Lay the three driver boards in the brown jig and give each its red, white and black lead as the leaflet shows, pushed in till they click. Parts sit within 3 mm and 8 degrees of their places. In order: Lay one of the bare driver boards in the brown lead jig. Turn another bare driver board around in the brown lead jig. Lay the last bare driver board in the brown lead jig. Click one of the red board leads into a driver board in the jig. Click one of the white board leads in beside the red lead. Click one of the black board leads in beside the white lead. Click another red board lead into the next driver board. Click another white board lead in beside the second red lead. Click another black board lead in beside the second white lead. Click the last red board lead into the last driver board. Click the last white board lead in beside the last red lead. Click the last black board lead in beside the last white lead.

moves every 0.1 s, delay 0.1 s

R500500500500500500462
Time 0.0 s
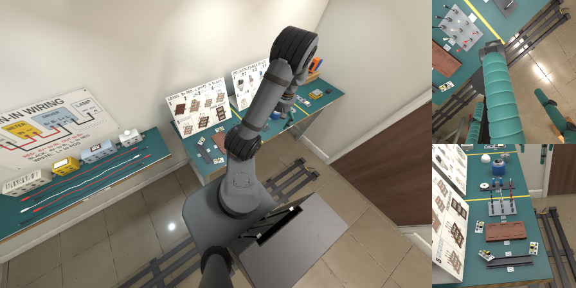C558 R577660382501600500584499553128e547548348

R491505499500497500500
R477512496500491500500
R465518494500486500500
R457522493500484500500
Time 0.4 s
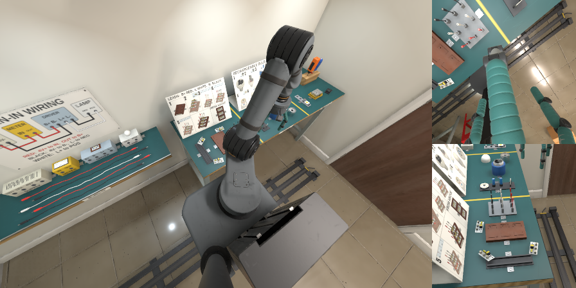C558 R570664381500600501579499561110e545548348

R454524492500482500500
R454524493500481500500
R453524492499480500500
R453524492499480500500
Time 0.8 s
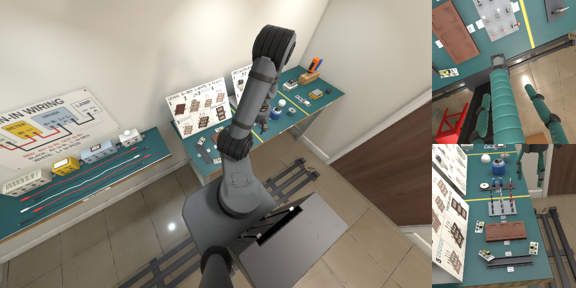C558 R550675378501600501559499581090e536549353

R453524492500481501500
R454523493500482501500e473514516
R460521493500484501500e472515511
R467517494500486500500e474512507
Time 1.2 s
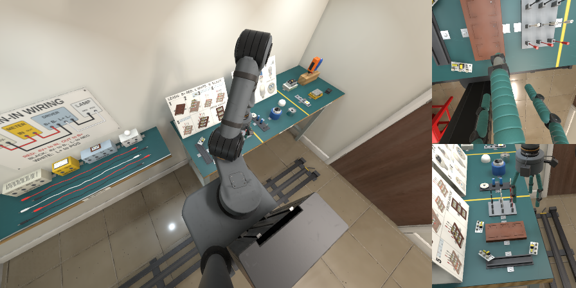C558 R529685375500600500533500594090e525554360

R480510496500490500500e484507505
R493503499e494503502
Re499501500
hold
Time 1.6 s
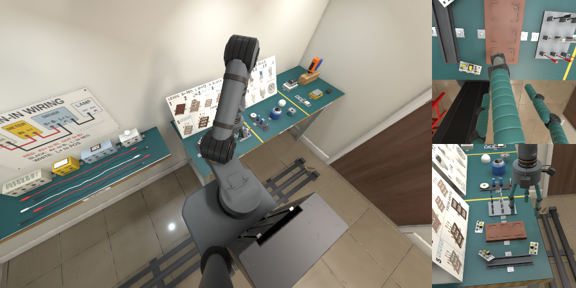C558 R522689374500600500522500598090e518558362

hold
hold
R499501499500501500460
R493506492500507501460
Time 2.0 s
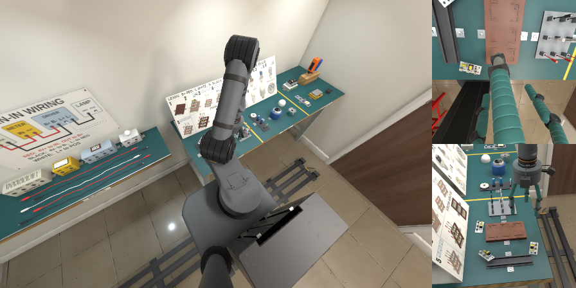C558 R522689374500600500522500597090e518558362

R485511484500513501460e488510491
R480515479500515501464
R477517475499516501500
R477519472499518502500
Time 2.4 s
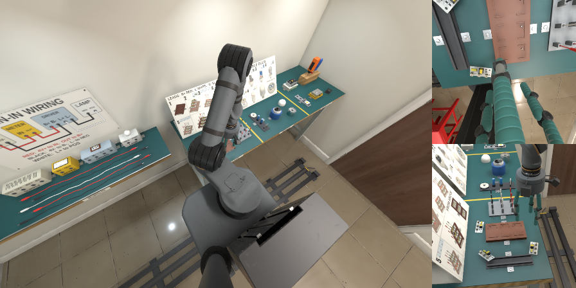C558 R516694367498600500540501592065e514562358

R478522473499520502500
R480523475499519501500
R483522480498517500500
R490516489499511500500
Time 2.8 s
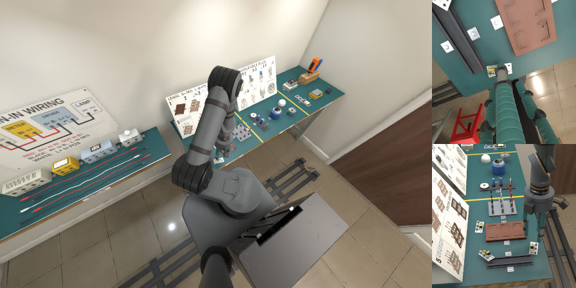C558 R506704356495600499565504576049e506571347

R497510497500504500500
R499505499500501500500
R500501500
hold
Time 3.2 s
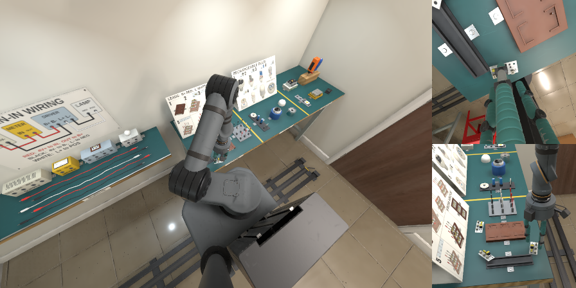C558 R504708354495600499570504571049e504576345

hold
R500501500
R500509500499499501500
R499516500498499502500
R499516500
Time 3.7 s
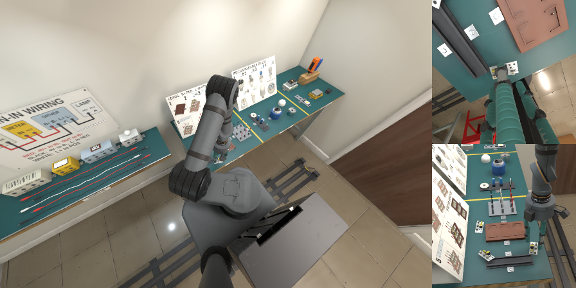C558 R504710354494600499570505572049e504578346

R500514499
R500508499
R499503500
hold
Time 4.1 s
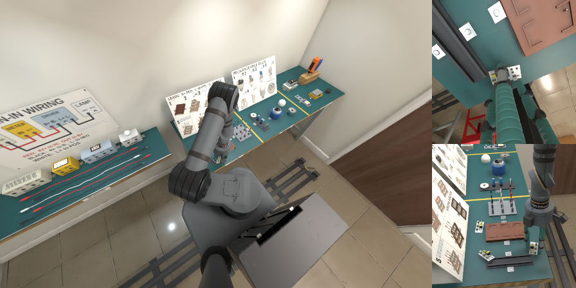C558 R504715354493600497569507572049e505584347

hold
hold
R500500500500500500478
hold
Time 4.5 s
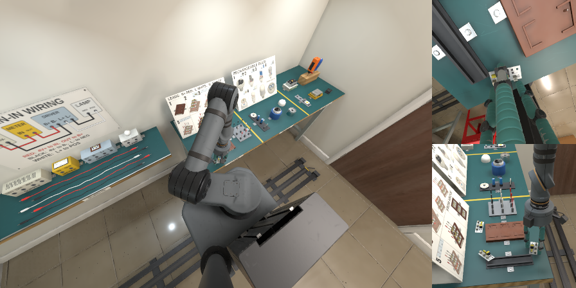C558 R504716354493600497569507572049e505584347

hold
hold
hold
hold
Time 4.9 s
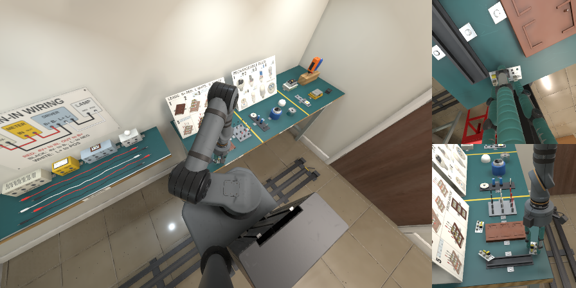C558 R504716354493600497569507572039e505584347

hold
hold
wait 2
R500497500
R500494500
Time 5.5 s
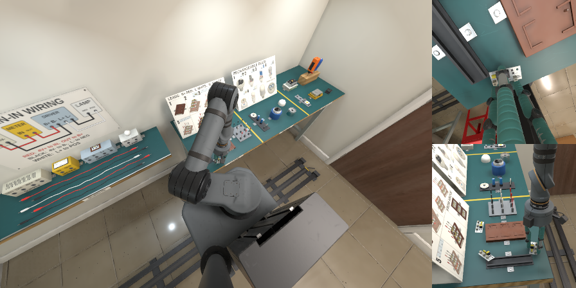C558 R504716354493600497569507572038e505584347

R500489500
R500486502
R501485516500497499500
R501486531500495499500
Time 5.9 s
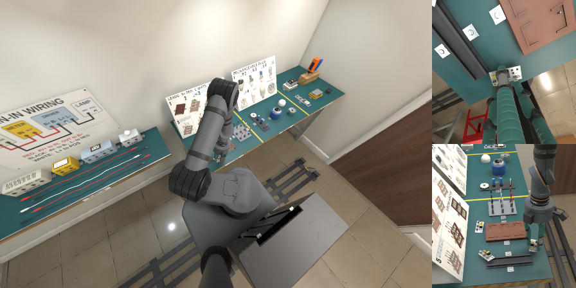C558 R504711354493600498569506572038e505580347

R501490543500493499500
R501494548501492499500
R501496549502492499500
R500498550503492499500
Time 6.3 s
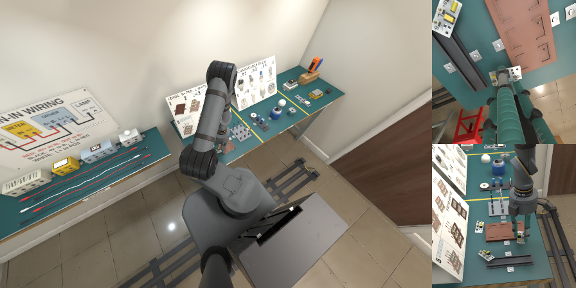C558 R504707370497600497562504578038e504575363

R500500551502491499500e498504526
R500502551502491500500e499510517
R500505543502493499500
R498509531502494499500
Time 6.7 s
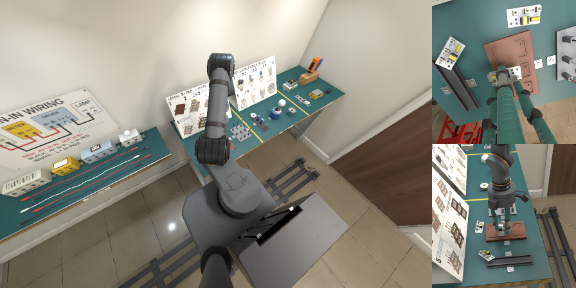C558 R505707392499600498552502586038e504577376

R499509517
R500507505
hold
R499501499
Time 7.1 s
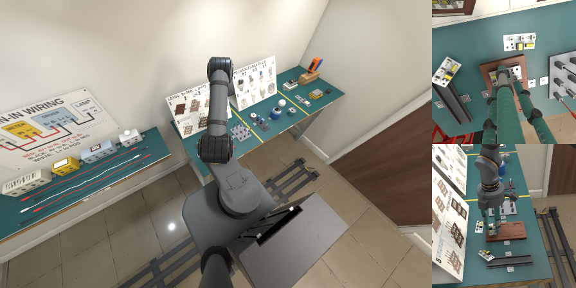C558 R505710401500600500547500588038e503582380

hold
hold
hold
hold
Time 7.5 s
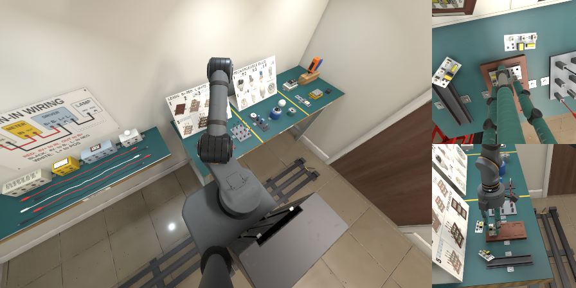C558 R504711401500600500547500588038e503582380

R500502501497499500500
R500503501494499500500
R500504501
R500504500
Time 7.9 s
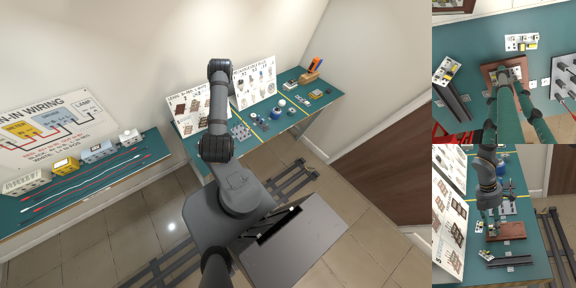C558 R504711401500600495546505589038e503583381

R500503499
R500502499
R501502502
R501502504
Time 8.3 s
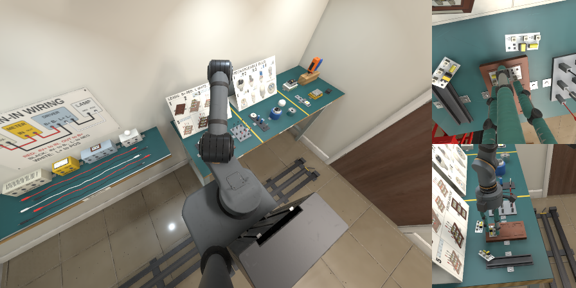C558 R504713401500600495546504588038e503585382

R501503503501500500500
R500503502504500500500
R500504501505500501500
R500504501503500501500
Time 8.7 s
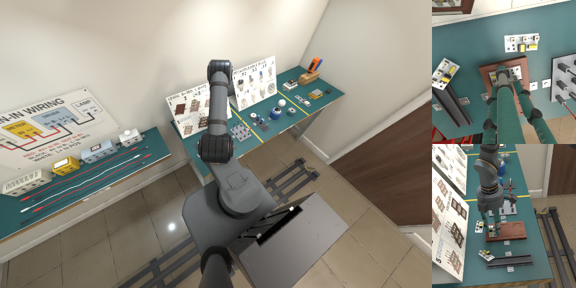C558 R504713402500600499547501588038e503584382

R500504500502500500500
hold
hold
R500500500
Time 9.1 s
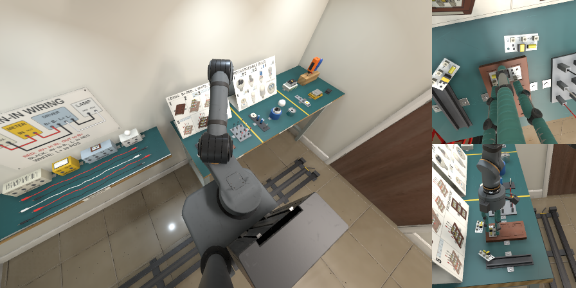C558 R504713401499600501547499588038e504584381

R500497500
R500494500
R500492500
R500495500
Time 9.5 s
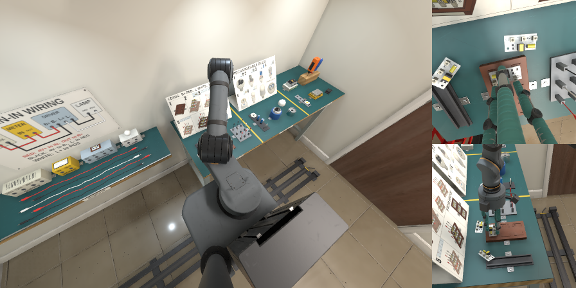C558 R504711401499600502547499588038e503582380

hold
R500500500
hold
hold
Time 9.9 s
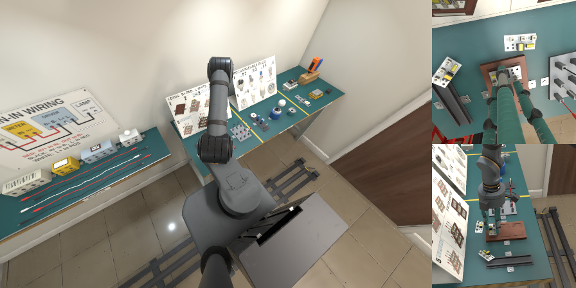C558 R504710401499600502547499588038e503581380

hold
R499503501496500499500
R499504502492501499500
R500504502494501499500
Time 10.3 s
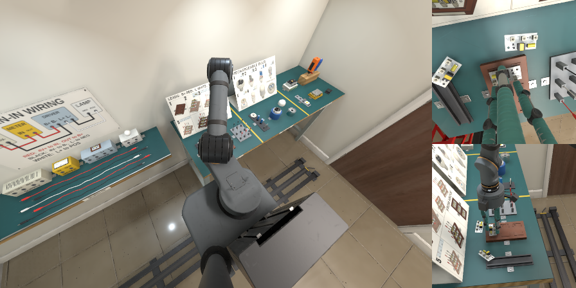C558 R504711401500600497547502588038e503582381

R500504500
R500503499
R500503499
R500503501
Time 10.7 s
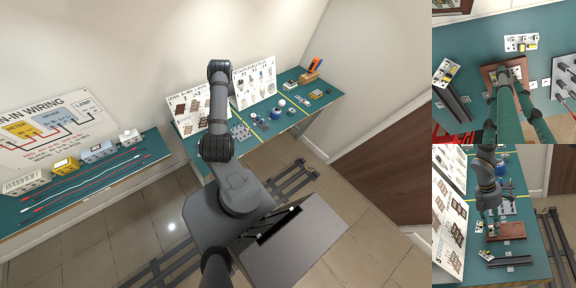C558 R504712402500600495547505588038e503585382

R500504503500500500500
R500505503502500500500
R500505502504500500500
R500506501505500499500
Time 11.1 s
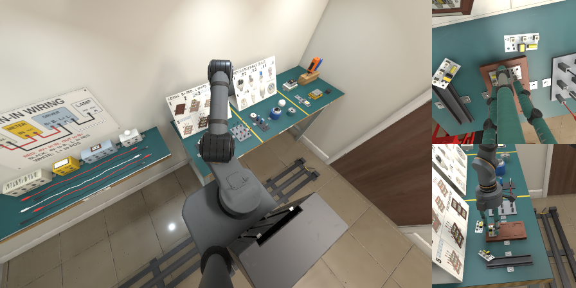C558 R504712402499600496548504588038e503585383

R500506501504500499500
R500506501
R500506500
hold
